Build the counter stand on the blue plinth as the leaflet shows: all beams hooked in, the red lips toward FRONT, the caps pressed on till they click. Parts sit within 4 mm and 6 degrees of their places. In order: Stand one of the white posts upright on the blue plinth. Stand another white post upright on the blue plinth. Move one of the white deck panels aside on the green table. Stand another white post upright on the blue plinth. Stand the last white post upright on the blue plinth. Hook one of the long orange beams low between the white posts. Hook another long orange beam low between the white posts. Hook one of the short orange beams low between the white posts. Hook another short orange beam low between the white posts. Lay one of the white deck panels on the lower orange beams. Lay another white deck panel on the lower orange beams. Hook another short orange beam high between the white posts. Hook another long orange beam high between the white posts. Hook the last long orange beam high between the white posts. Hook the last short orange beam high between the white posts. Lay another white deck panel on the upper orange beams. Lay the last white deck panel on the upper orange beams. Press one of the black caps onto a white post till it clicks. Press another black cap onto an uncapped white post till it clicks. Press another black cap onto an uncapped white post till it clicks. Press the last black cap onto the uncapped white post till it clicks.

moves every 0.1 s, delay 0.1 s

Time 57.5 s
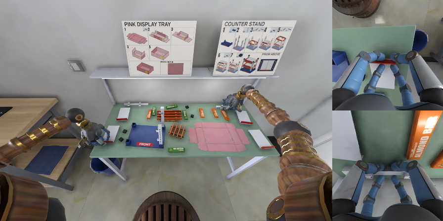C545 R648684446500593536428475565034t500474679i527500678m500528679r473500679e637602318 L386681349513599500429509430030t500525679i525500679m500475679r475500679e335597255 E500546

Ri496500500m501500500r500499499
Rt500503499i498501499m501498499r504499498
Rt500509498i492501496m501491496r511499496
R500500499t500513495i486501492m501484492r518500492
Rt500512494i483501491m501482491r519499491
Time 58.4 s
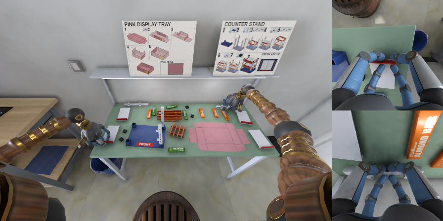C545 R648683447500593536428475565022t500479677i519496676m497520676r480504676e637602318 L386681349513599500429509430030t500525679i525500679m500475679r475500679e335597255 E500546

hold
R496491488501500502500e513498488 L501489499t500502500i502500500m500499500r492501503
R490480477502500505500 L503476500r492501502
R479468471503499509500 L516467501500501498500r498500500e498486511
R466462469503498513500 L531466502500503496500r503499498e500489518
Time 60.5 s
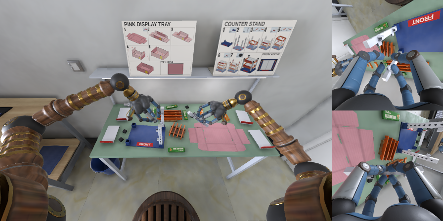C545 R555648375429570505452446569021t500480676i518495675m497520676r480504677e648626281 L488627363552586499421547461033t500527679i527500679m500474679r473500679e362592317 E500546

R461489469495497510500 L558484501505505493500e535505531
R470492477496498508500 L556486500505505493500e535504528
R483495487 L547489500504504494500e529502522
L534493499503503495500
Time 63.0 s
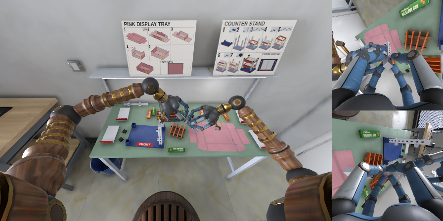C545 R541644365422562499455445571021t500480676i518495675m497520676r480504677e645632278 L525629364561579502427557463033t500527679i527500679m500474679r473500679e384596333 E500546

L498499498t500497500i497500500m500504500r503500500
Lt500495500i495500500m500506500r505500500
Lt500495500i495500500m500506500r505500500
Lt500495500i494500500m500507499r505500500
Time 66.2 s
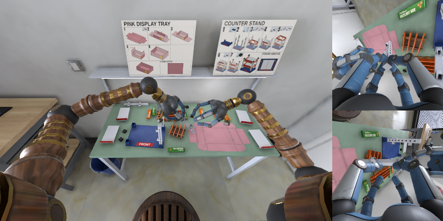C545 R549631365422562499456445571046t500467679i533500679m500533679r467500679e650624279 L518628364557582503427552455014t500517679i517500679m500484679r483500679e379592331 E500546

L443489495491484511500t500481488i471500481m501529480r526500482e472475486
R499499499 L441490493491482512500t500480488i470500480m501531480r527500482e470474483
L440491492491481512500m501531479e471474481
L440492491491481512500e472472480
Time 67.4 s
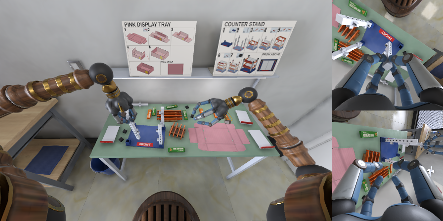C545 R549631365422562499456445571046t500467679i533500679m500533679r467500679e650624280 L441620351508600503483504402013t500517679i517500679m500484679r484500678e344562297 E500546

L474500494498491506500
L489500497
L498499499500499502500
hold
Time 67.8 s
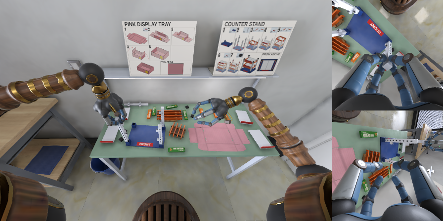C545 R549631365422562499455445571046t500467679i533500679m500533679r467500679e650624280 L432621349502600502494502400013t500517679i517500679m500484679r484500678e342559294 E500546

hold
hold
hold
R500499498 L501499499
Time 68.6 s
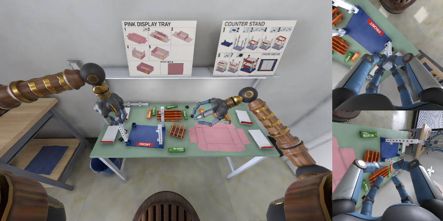C545 R549631365422562499455445571046t500467679i533500679m500533679r467500679e650624279 L432621349501600502495502400013t500517679i517500679m500484679r484500678e343559294 E500546

L498500500500502497500
R500499499
L499500499
hold
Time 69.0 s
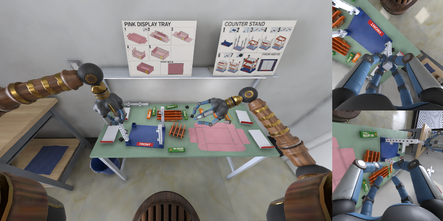C545 R550631365422562499455445571046t500467679i533500679m500533679r467500679e651624280 L432621350503600502493502400013t500517679i517500679m500484679r484500678e342561293 E500546

hold
L500499499
L500500499
L500501499t501481489i469500479r526501483
L500502499
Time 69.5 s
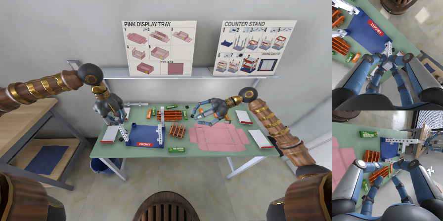C545 R550631365422562499455445571046t500467679i533500679m500533679r467500679e650624280 L431622350503600502493502400013t500517679i517500679m500484679r484500678e342561293 E500546

L500502499
L500503499
L500504499
L500505499
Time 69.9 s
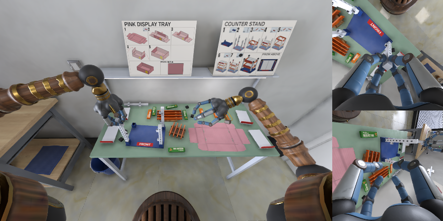C545 R550631365422562499455445571046t500467679i533500679m500533679r467500679e650624280 L431623350503600502493502400013t500517679i517500679m500484679r484500678e342563293 E500546

L500506499
L500506499
L500503499
L500500498501500499500
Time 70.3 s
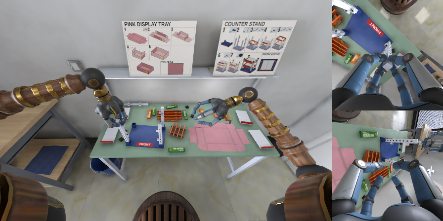C545 R550631365422562499455445571046t500467679i533500679m500533679r467500679e650624280 L431626350503600502493502400013t500517679i517500679m500484679r484500678e342564293 E500546

hold
L500499499500500500500
hold
L500500499
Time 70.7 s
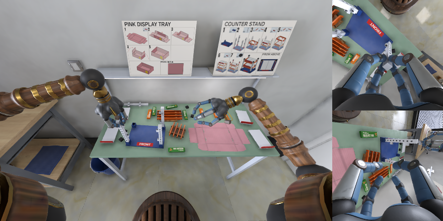C545 R550631365422562499455445571046t500467679i533500679m500533679r467500679e651624280 L431626350504600502493502400013t500517679i517500679m500484679r484500678e341565292 E500546

L500505499
L500510499
L500513499e500505501
L500512499
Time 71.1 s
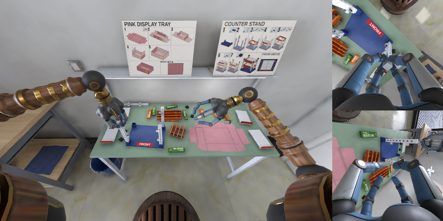C545 R550630365422562499455445571046t500467679i533500679m500533679r467500679e651625280 L432630350504600502493502400013t500517679i517500679m500484679r484500678e341567292 E500546

L500506498
L500501498
hold
hold
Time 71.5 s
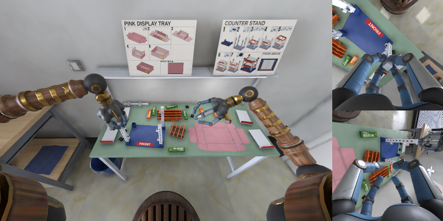C545 R550630365422562499455445571046t500467679i533500679m500533679r467500679e651624280 L431631350504600502493502400013t500517679i517500679m500484679r484500678e341566292 E500546

Lt501485492i476500485m501524485r520500488
Lt500495498i491500496m501509496r507500497
Lt500501500i501500500m500499500r499500500
L500502499t500501500i501500500m500499500r499500500
Lt500502499i501500499m500498499r499500499
Lt500502499i502500499m500498499r498500499
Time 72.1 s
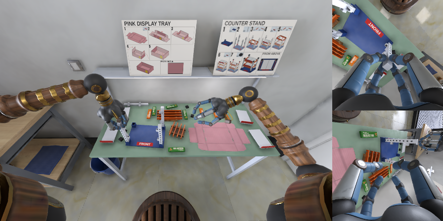C545 R550630365422562499455445571046t500467679i533500679m500533679r467500679e651624280 L432632350504600502493502400018t500520679i519500680m500482680r482500679e341567292 E500546

Lt500505499i506500499m500493499r495500499
Lt500508500i509500500m500491500r490500500
Lt500505500i506500500m500493500r493500501
hold
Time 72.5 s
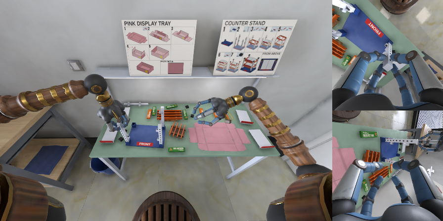C545 R550630365422562499455445571046t500467679i533500679m500533679r467500679e651624280 L432632350504600502493502400033t500527679i526500679m500474679r474500678e341567292 E500546

L500497499
L500486499
L499474501t500498500i497500500m500502500r503500500
L498471512502502500500t500496500i495500500m500505500r505500500
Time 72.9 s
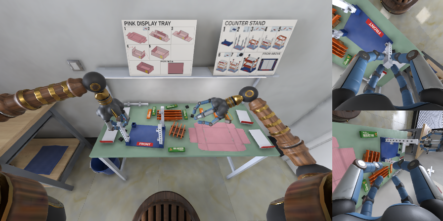C545 R550630365422562499455445571046t500467679i533500679m500533679r467500679e651624280 L431626350504600502493503400033t500526678i526500679m500473679r473500679e341564292 E500546

L498476526505505501500t500496500r505500500
L496490543509509502500t500496500i495500500m500505500r505500500e509494515
L495506554511511502500t500496500i495500500m500505500r505500500e508505515
L495520557513511502500t500496500i495500500m500505500r505500500e507515514
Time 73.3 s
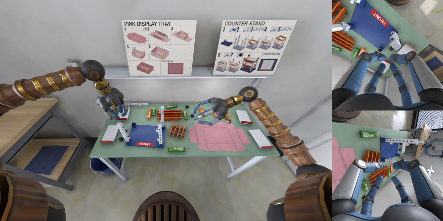C545 R549630365422562499455445571046t500467679i533500679m500533679r467500679e650624280 L429622368502599513481513403022t500521679i520500679m500479679r479500679e344562297 E500546

Re500499501 L495528555514511503500t500496500i494500500m500505500r506500500e507519512
L495531552514511503500t500496501i494500500m500505500r506500500e508522511
Re499501503 L496533552514511504500t500496501i494500500m500505500r506500500e508523511
L496534551514511504500t500495500i494500500m500506500r506500500e509524511
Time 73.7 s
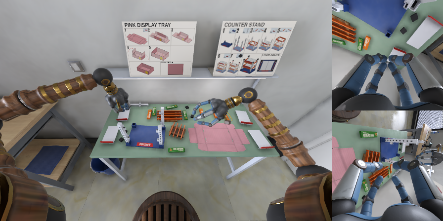C545 R550631365422562499455445570046t500467679i533500679m500533679r467500679e650625279 L427637393501595530464529411012t500516679i514500679m500485679r486500680e348572303 E500546

L497536551514510505500t500494499i494500499m500506499r506500499e510525512
L497534551514510505500t500494499i493500499m500506499r507500499e512523513
L498536550513510505500t500494500m500507499e514525514
L497536550513510506500t500493499e516524515
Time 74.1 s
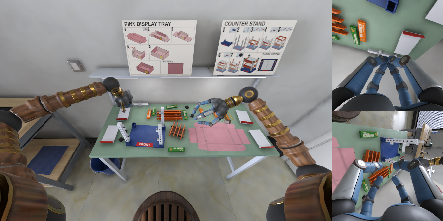C545 R550630365422562499455445571046t500467679i533500679m500533679r467500679e650624279 L425651417501589547448540424005t500512680i511500681m500487681r489500681e353580309 E500546

L497536550514510507500t500495497i492500496m500508496r508500496e518524516
L498535550513509507500t500493496i490500495m500510495r510500495e520526516
L498533548512508506500e522526516
L499528539511507505500i490500495m500510495e519522513
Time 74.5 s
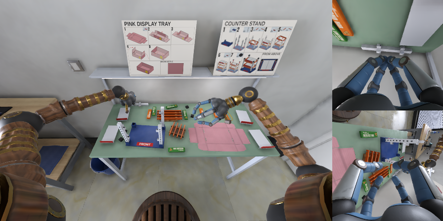C545 R550630365422562499455445571046t500467679i533500679m500533679r467500679e650624279 L424666440499580561434545440003t500511680i510500681m500488681r490500681e361590316 E500546

L499521527509505504500
L499511513i491500495m499510495r509501495
Lm499509495
L500499499501500500500i491501495
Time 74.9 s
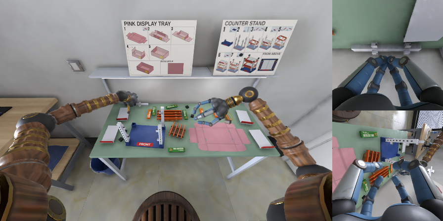C545 R550630365422562499455445571046t500467679i533500679m500533679r467500679e650624279 L423672448499575566430547446003t500511681i510500681m500488681r490500681e365594318 E500546

Lt500494496
L501501500i492500495
L501509507
L501517513m500508495r508501495
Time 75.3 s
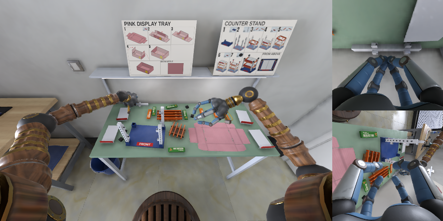C545 R550630365422562499455445571046t500467679i533500679m500533679r467500679e650624279 L424673450499575567430547446003t500512680i510500681m500489681r490500681e366595319 E500546

L501516511
L500510506t500494497
L499506502i492500496
L499505499
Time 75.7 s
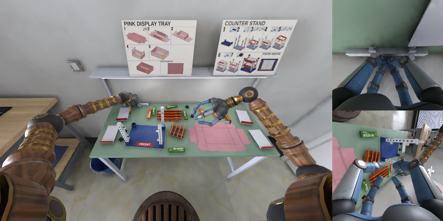C545 R550630365422562499455445571046t500467679i533500679m500533679r467500679e650624279 L424679453499575566430547446003t500512680i510500680m500488680r490500680e370598321 E500546

L499504498t500495497
L500505498i493500496r507501496
L500505497500500500500t500492495i487501492m499514492r513501492
L500504495t500487492i480501487m499521487r520501487
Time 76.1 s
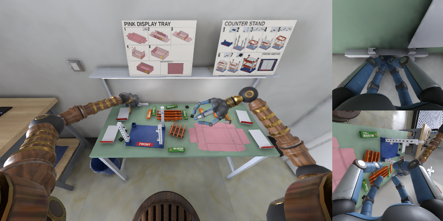C545 R549630365422562499455445571046t500467679i533500679m500533679r467500679e650624280 L423679453499574567430547447002t500510679i510499680m500488680r490499680e370599321 E500546

L500504491t500487492i478501486m500522486r522501486e499500499
L500503487t500487493i479501487m500522487r522501487
L501503485t500487493i479501487
L500503486i478501487m500523487
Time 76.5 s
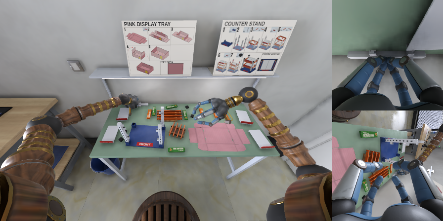C545 R549630365422562499455445571046t500467679i533500679m500533679r467500679e650625279 L424680449499574567430547447001t500509679i510499680m500488680r490499680e367599319 E500546

L500503491
L500501497t500486492
L500496499t500486493i479501488m500521488r521501488
L500492499t500485492i477500487m500523487r523500487
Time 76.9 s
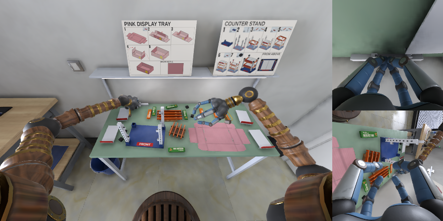C545 R550630365422562499455445571046t500467679i533500679m500533679r467500679e650624279 L424680447499574567430547447001t500510680i510500680m500489681r490500680e366600317 E500546

L500489498i477500486m500523486r523500486
L498486498i478500486r522500486
L493479499501499500500t500494495i488500491m500512491r512500491
L489474500502499500500t500509498i512500499m500493496r492500496e493485499
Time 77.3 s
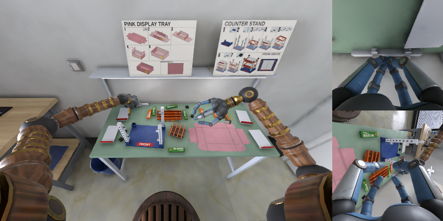C545 R550630365422562499455445571046t500467679i533500679m500533679r467500679e650624279 L423674447499574567430548447002t500510680i510500680m500489681r490500680e364597316 E500546

L492481500501499499500t500518500i522500501m500482498r482500498e495489499
L497493499t500521501i524500502m500479500r478500500e500497501
L500499499500500500500t500515501i515500500
hold
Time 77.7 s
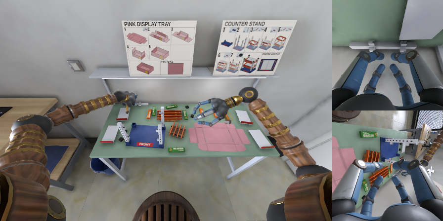C545 R550631365422562499455445571046t500467679i533500679m500533679r467500679e650624279 L421669447499573568431548446041t500531680i531500680m500470679r471500679e362594316 E500546

Lm500497500
hold
L505501498498500500500t500499500i499500500m500501500r501500500
L513506498495500500500
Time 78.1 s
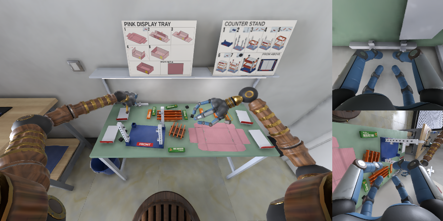C545 R550630365422562499455445571046t500467679i533500679m500533679r467500679e650625279 L421670447499574567431548446046t500533679i532500679m500467679r467500679e363594317 E500546

L521510499492500500500
L523511498491499500500
L523510498491500500500
L520509498492500501500e522496519
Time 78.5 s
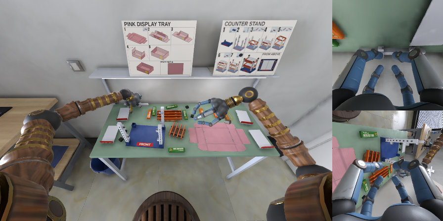C545 R549631365422562499455445571046t500467679i533500679m500533679r467500679e650624279 L431675446499582557431541440044t500532679i531500679m500468679r468500679e371593324 E500546

L513510500495500501500e519498516
L506513505498500500500
L500514507
L500512505
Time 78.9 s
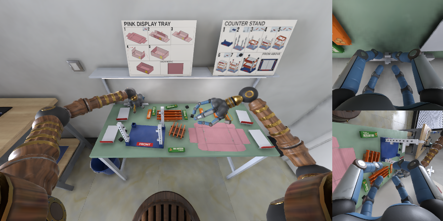C545 R549630365422562499455445571046t500467679i533500679m500533679r467500679e650624279 L434681448498585553431537438044t500532679i531500679m500468679r468500679e376594328 E500546

L499507503500500500500
hold
L500501499
Lt500498500i496500500m500503500r503500500
Lt500496500i494500500m500505500r505500500
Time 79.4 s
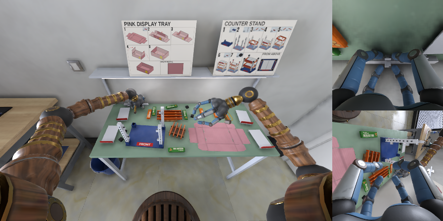C545 R549630365422562499455445571046t500467679i533500679m500533679r467500679e650624279 L434683449498585553431537438042t500530679i531500679m500468679r469500679e378595329 E500546

L500500499t500496501m500505500r505500500
Lt500496501i494500500m500506500r505500500
Lt500495500i494500500m500506500r501500500
Lt500500499i494500499m500507499
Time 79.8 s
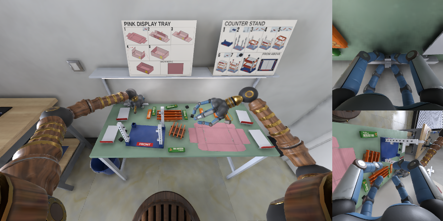C545 R549630365422562499455445571046t500467679i533500679m500533679r467500679e650624279 L434683449498585553431537438033t500526680i525500680m500473680r473500680e378595329 E500546

Lt500501499i498500499m500508499
Lm501508498
Lt500496499i496501499m501504498r504500499
Lt500493497i492501496m501508495r508499496
Lt500490495i488501494m501512493r513499494
Lt500490495i487501494m501514493
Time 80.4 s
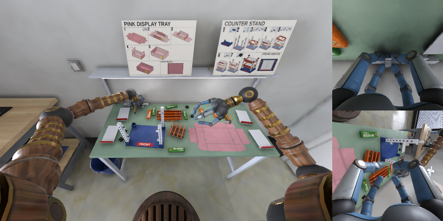C545 R549630365422562499455445571046t500467679i533500679m500533679r467500679e650624279 L435683449499585553431538438030t500526679i521499679m499476679r475501679e377595329 E500546

Lr509498496
Li489503495r507497497
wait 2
L506500497
L513499494i489505495
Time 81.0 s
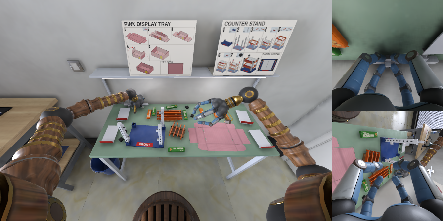C545 R549630365422562499455445571046t500467679i533500679m500533679r467500679e650624279 L435683449498585553431538438028t500525678i520498679m499477679r477502678e378595329 E500546

L516499492
L515498490
L513498488e504499503
L510499488i489505494m500512494r507496496e502498502
